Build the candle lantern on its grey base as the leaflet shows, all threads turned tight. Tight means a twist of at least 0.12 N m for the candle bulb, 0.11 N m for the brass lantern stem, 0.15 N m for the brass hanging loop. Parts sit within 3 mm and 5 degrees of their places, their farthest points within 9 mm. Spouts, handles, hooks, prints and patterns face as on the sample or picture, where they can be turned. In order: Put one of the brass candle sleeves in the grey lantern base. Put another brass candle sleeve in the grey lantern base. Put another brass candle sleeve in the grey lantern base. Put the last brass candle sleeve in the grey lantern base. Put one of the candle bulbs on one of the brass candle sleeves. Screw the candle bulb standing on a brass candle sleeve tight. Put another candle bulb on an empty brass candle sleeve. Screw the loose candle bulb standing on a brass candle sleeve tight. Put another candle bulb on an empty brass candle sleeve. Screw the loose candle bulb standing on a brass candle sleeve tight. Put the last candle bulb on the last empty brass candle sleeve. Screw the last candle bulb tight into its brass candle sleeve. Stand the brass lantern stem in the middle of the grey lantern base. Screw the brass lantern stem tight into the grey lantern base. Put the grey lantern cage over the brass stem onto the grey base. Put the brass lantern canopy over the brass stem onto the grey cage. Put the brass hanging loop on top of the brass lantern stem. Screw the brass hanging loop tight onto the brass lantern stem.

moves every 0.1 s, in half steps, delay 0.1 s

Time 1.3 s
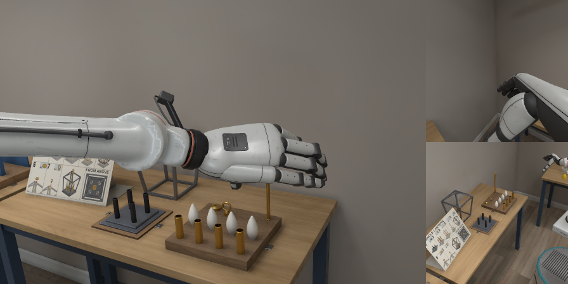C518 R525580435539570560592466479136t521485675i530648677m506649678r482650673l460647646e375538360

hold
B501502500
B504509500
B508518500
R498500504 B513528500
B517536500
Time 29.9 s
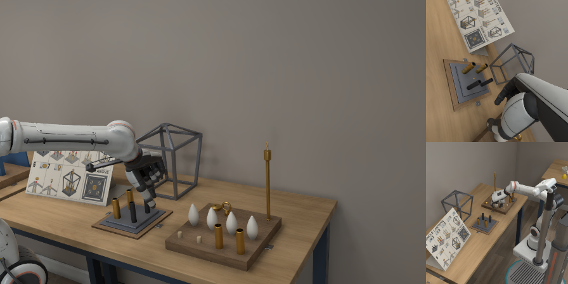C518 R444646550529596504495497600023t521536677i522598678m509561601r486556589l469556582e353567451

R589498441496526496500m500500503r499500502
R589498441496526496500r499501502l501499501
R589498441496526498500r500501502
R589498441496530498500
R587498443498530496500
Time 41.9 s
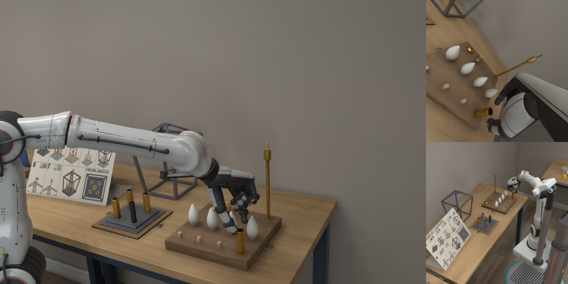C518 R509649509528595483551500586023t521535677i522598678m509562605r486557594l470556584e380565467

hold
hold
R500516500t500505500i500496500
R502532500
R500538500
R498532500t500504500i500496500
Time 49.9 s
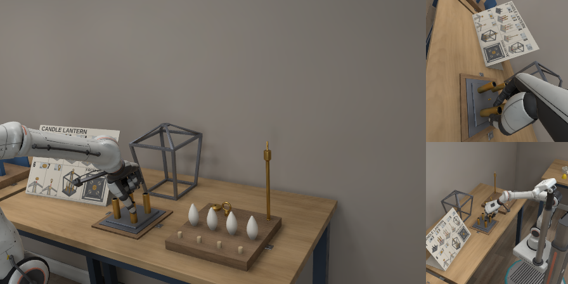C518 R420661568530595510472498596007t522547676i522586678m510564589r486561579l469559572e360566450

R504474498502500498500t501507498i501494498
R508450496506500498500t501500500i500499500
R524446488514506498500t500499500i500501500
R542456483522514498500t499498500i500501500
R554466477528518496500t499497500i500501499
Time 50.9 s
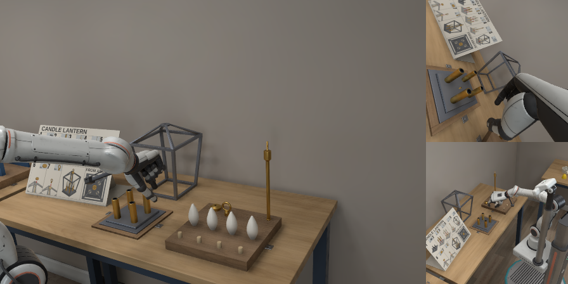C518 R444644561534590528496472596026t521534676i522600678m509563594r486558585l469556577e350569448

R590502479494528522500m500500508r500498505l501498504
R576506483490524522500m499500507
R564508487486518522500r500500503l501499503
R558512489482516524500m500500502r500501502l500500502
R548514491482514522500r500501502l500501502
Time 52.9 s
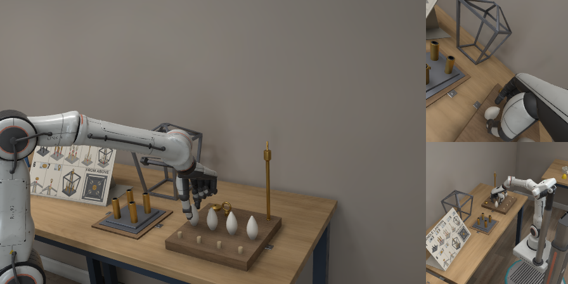C518 R474659553499600500534500594026t522534676i522600678m509562605r486557593l469555584e382566471

R498518498t499503500i499496500
R500510498i499496500
R500502500t500503500i500496500
Rt500503500i500495500
Rt500503500i500495500
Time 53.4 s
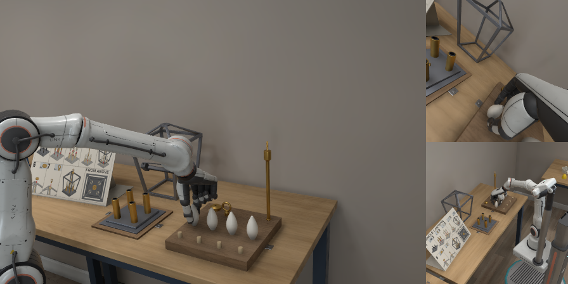C518 R474663553499600500534500594020t521537676i522595678m509562605r486557593l469555584e383566472

Rt500503500i500495500
Rt500503500i500495500
Rt500501500i500497499
Rt501506499i501493498m500500497r500501498l501500498
Rt501511497i501489496m500500495r500500496l501501496
Rt501513497i501489497
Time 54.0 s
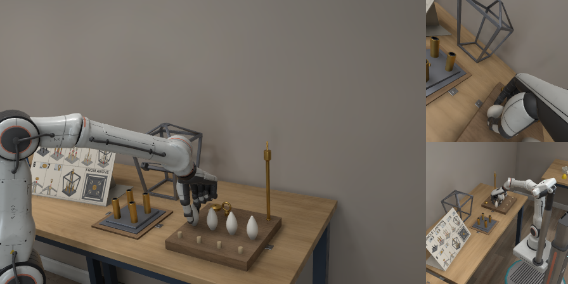C518 R474663553500600500534500594016t521539677i522591678m509562605r486557593l470555584e383566472

Rt501513497i501489497m500500495r499500496l501501496
Rm500500496r499500496l501501497
Rm500500496r500501496l501501497
Rm500500496r500501496l500501497
Rm500500496r500501496l500501497
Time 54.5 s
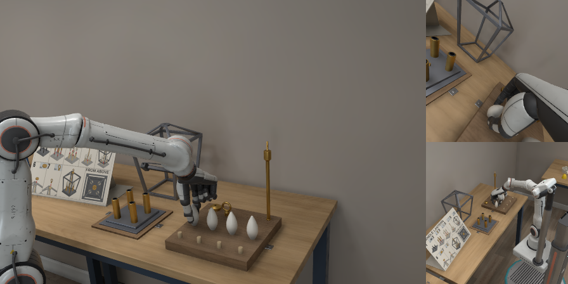C518 R474663553500600500534500594015t521540676i522590678m509562597r486557586l470557578e383566472

Rm500500496r500501496l500501497
R498494498m500500496r500501496l500501497
R496474500
R492450504500498500500m500501497r499502498l500501498
R474436516500488500500
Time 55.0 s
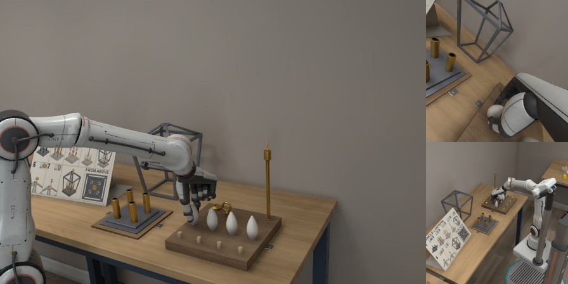C518 R474661553500600500534500594015t521540676i522590678m509562591r486559581l469559573e382566471

R456432529500478500500
R443432539500472500500
R435438543500470500500
R433452543500468502500
R435468543500466502500
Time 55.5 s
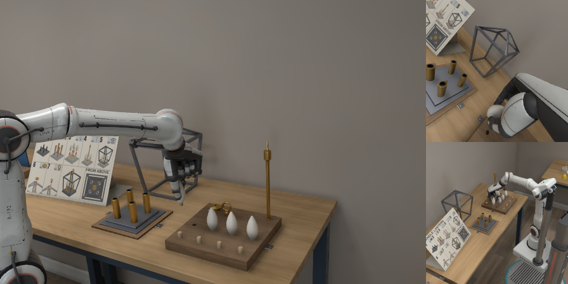C518 R460642562501600500512500599015t521540676i522590678m509563589r486560580l469560572e377565470

R437484543500464502500
R435492543500464502500
R433496545500464504500
R431498547502464504500
R429502547502464502500
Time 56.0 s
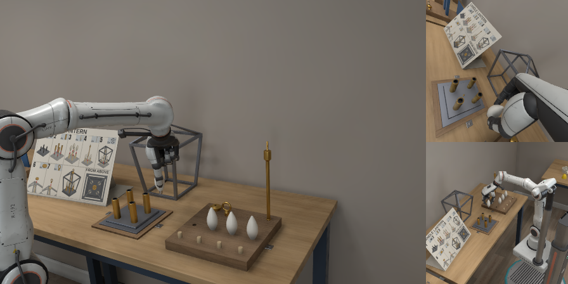C518 R444638573501600499482501598015t521540676i522590678m509563589r486560580l469560572e379565472

R431500545500464502500
R437500541500464502500
R443502539502466502500
R441500539502470504500
R441500539500474504500
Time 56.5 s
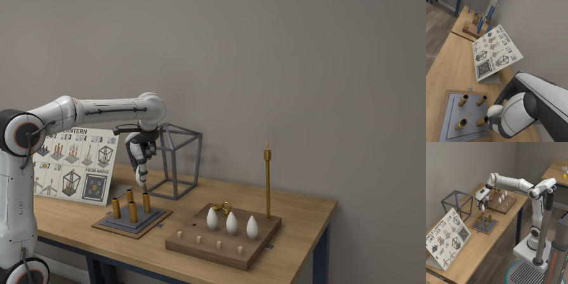C518 R426639585501600499450501586015t521540676i522590678m509563589r486560580l469560572e382567479

R448502533500476502500
R464504523502482502500
R478512512502490502500
R488520506
R494514502
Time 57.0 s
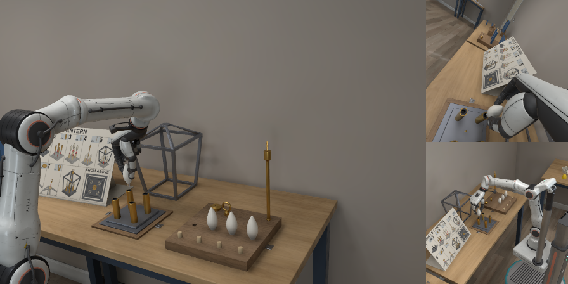C518 R414640593500600499434501575015t521540676i522590678m509563589r486560580l469560572e384568485

hold
hold
hold
R502498496
R504500496
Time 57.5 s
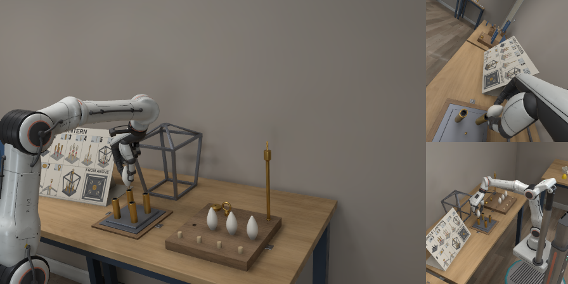C518 R413642594500600500434500575015t521540676i522590678m509563589r486560580l469560572e384568486

R504500496500498500500
R502504496
R502508498
R500510498
R500510498
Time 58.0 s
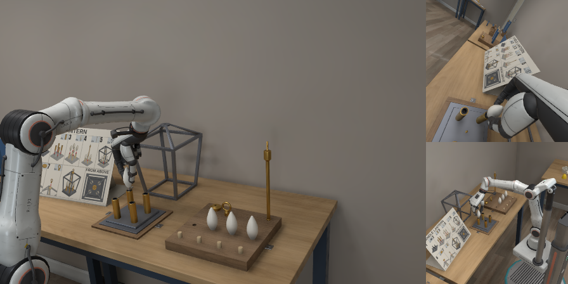C518 R414644594500600499433500575015t521540676i522590678m509563589r486560580l469560572e385568486

R500508496
R500504496
R500498498
hold
hold
R502498496
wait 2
Ri502489497m500500501r500500501l500500501
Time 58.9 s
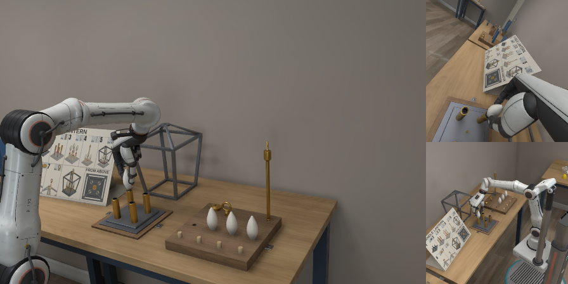C518 R414645594500600499433500575014t521542676i521591678m509563589r486560580l469560572e385568486

Rt500499500i500501500m500500503r500499502l500499502
Rt499495500i500505500m500499504r500499503l501499503
Rt494496500i506503500m500500504r500499503l501499503
Rt486500500i513499500m500500503r500500503
Rt481507500i518493500m500500503r500500503l501500502
Rt483510500i515491500
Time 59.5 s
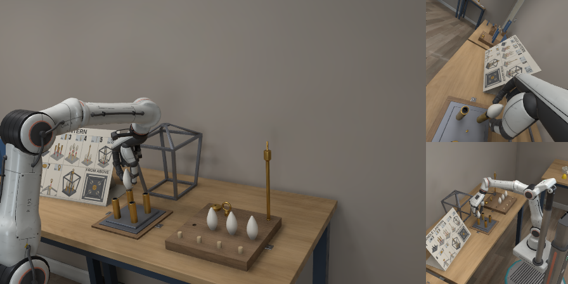C518 R414645594500600499433500575018t512539676i531594678m509563594r486559584l469558576e385568486

Rt493510500i507490499m500500502r500499502l500500502
Rt503512499i498489498m500500502
Rt510513499i493487497r500500501
Rt512508499r500500501
Ri494491497m500500501
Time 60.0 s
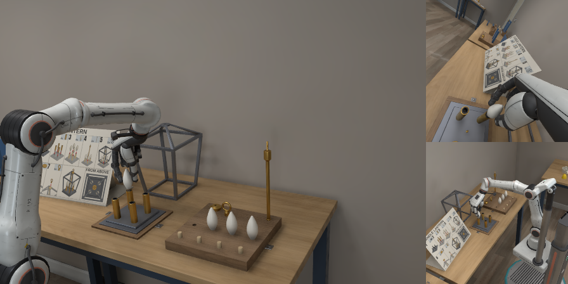C518 R414645594500600499433500575000t502551676i540583678m509562597r486558587l469558578e385568486

Rt512507499i494491497r500500501l501499501
Rt513507498i493491496
Rt514508498i492491496
Rt514509497i491491496
Rt514510497i491489496m500500501
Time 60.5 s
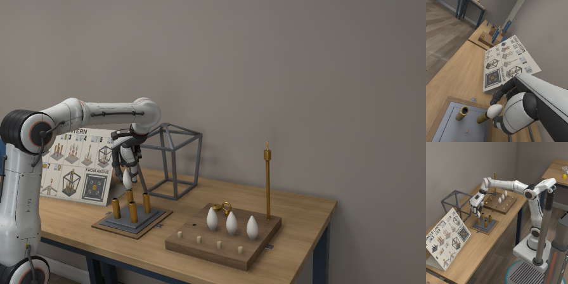C518 R414645594499600500433500575010t510545677i532589679m509562598r486558588l469557579e385568486

Rt514512496i493488496r500500501
Rt512513496i495487496
Rt505499499i496500499
Rt502497499i498503499
Rt501495500i500504500
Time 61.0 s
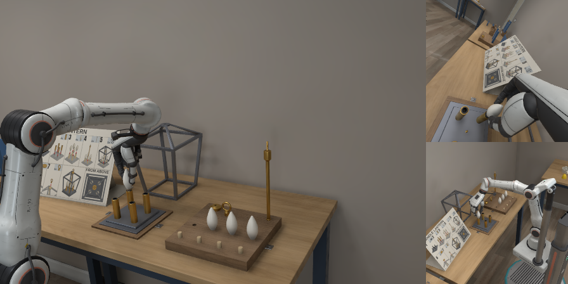C518 R414645594499600500433500575015t521541676i522592678m509562599r486558588l469557579e385568486

Rt497497500i503503500
Rt490500500i510500500
Rt482505500i516495500
Rt481509500i517491500
Rt489510500i511490500
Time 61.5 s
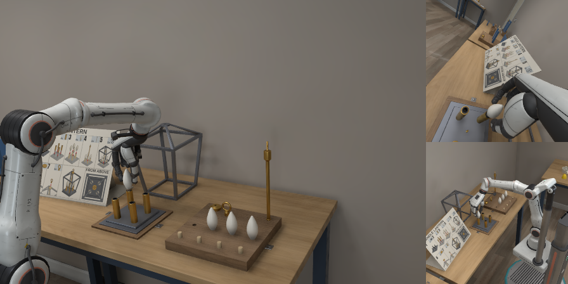C518 R414645594500600499433500575016t507541676i535593678m509563599r486558588l469557579e385568486

Rt500511499i502489498
Rt508513499i494487497
Rt510513498i492487496
Rt511507500i494491498
Rt512507499i494491497
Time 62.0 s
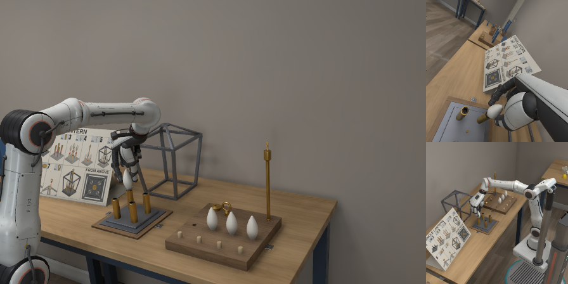C518 R414645593500600499433500575001t503551676i539583678m509563599r486558588l469557579e385568486

Rt513507499i493492497
Rt513507498i492491496
Rt514508497i491491496
Rt514510496i491490495
Rt514511496i493489496
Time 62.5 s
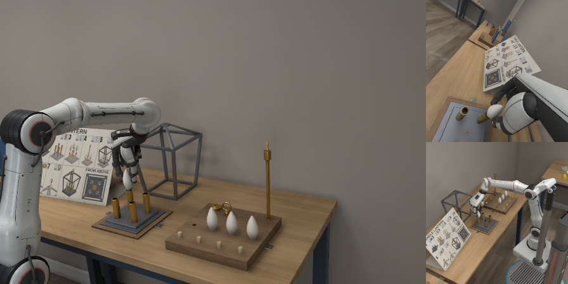C518 R414645594499600499433500575010t511544677i531589679m509563599r486558588l469557579e385568486

Rt512513496i495487496
R500498496i497487496
Rt503498500i497501500
Rt501495500i499504500
Rt499495500i501504500
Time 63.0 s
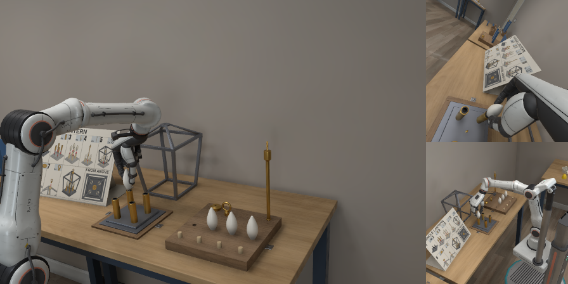C518 R414645594500600500433500575016t521540676i522593678m509563599r486558588l469557579e385568486

Rt493498500i507502500
Rt485503500i514497500
Rt481508500i518492500
Rt485510499i514490499
Rt495511499i505490499
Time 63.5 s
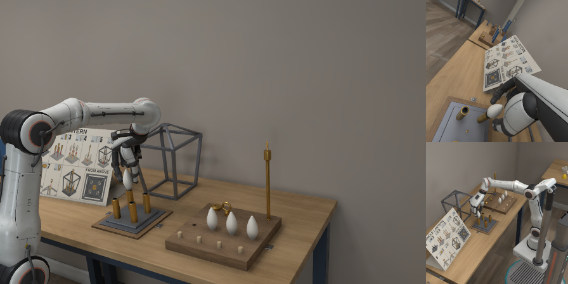C518 R414645594500600499433500575013t504543677i539590679m509563599r486558588l469557579e385568486

Rt505512499i497489498
Rt510513499i493487497
Rt511508500i493490497
Rt511507500i494491497
Rt512507499i493492497
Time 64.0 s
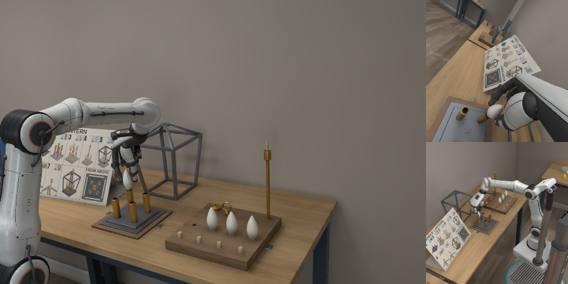C518 R414645594500600499433500575001t503551676i539583678m509563599r486558588l469557579e385568486

Rt513507498i493492496
Rt514507497i491491496
Rt515509497i492490496
Rt515510497i492489496
Rt513512496i493488496
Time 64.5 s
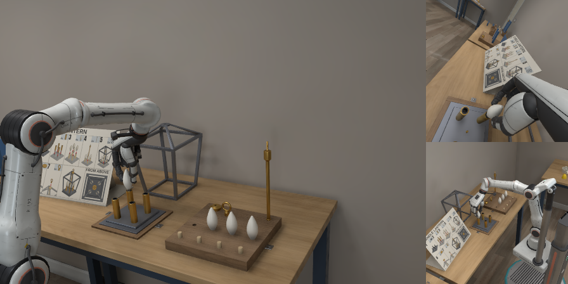C518 R414645594500600500433500574011t513544677i530590679m509563599r486558588l469557579e385568486

R500500496t511514496i495487496
Rt504499499i496501499
Rt502496500i499504500
Rt500495500i500505500
Rt495497500i504503500
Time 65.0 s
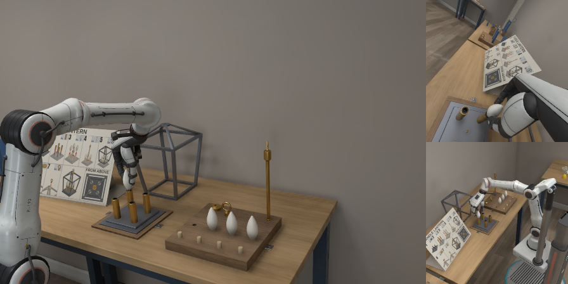C518 R414645594500600500433500575017t522540676i522594678m509563599r486558588l469557579e385568486

Rt487501500i511499500
Rt481506500i517494500
Rt483510500i517490500
Rt491510499i509490499
Rt502512499i500489498
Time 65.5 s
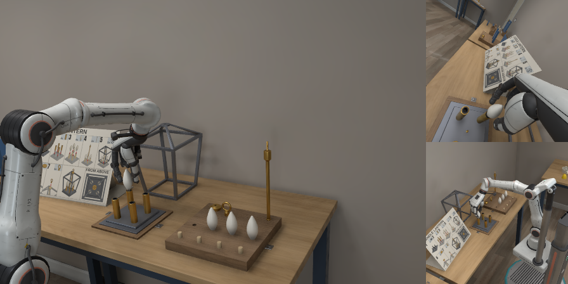C518 R414645594500600499433500575009t501545677i542588678m509563599r486558588l469557579e385568486

Rt509513499i493487497
Rt510512499i493487497
Rt511507499i494491497
Rt512507499i494492497
Rt513507498i493492496
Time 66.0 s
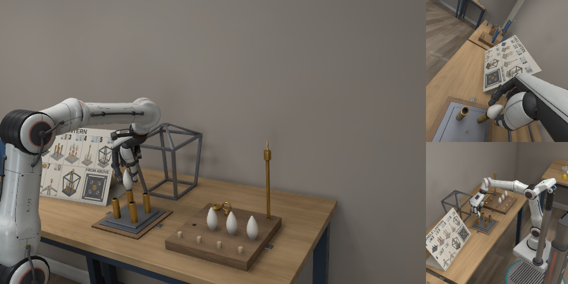C518 R414645594500600500433500575002t503550676i539583678m509563599r486558588l469557579e385568486

Rt514508498i492492496
Rt515509497i492491496
Rt515510497i492490496
Rt514511496i492489496
Rt513513496i494487496
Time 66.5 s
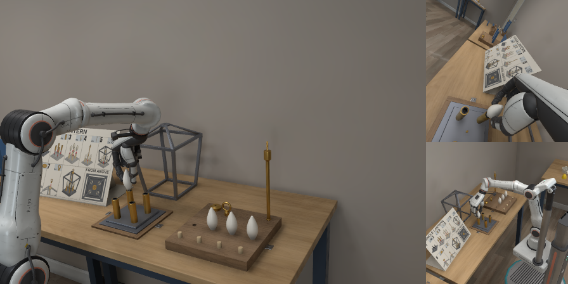C518 R414645594500600500433500575012t514543677i528590678m509563599r486558588l469557579e385568486

Ri497487496
Rt503498500i498502500
Rt500495499i499505500
Rt498495500i502504500
Rt491498500i509501500
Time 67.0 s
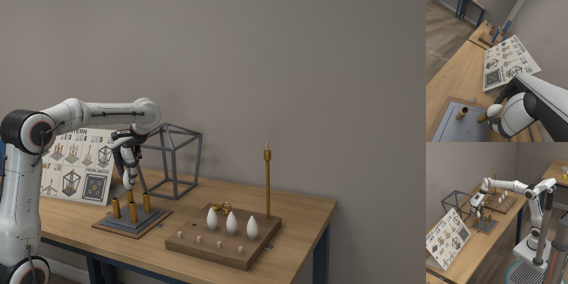C518 R414645594500600500433500575018t521539676i522594678m509563599r486558588l469557579e385568486

Rt483504500i515496500
Rt481509500i518492500
Rt487511499i512490499
Rt497511500i503490499
Rt506513499i495488498
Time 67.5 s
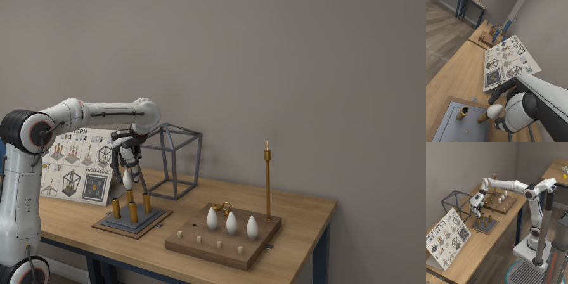C518 R414645594500600499433500575006t500547676i542586678m509563599r486558588l469557579e385568486

Rt511513499i493487497
Rt512507499i494490497
Ri494491497
Rt512506499i493492497
Rt513508498i492492496
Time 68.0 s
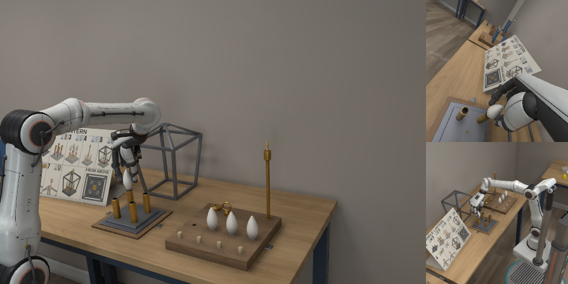C518 R414645594500600499433500575003t504549676i538584679m509563599r486558588l469557579e385568486

R502500496t514509497i492491496
Rt515510496i492490495
Rt514511496i492489496
Rt513512496i493488496
Rt511513496
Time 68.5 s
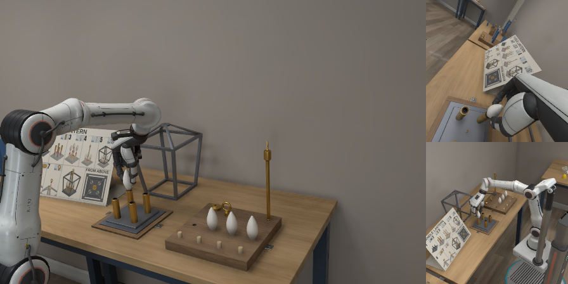C518 R414645594499600500433500574012t516543676i526591678m509563599r486558588l469557579e385568486

Rt504499500i497501500
Rt501496500i499504500
Rt500495500i500504500
Rt494497500i505502500
Rt486501500i513498500
